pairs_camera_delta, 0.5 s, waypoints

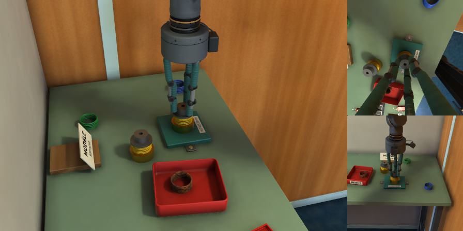R 23 -23 878, 0 81 59, 37 -55 75, 30. Camera 580, 0 -80 -59

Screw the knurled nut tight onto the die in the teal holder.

position x=-1 y=+0 z=+0 rotation rx=+0.0 ry=-17.0 rz=-12.6 grip=+10
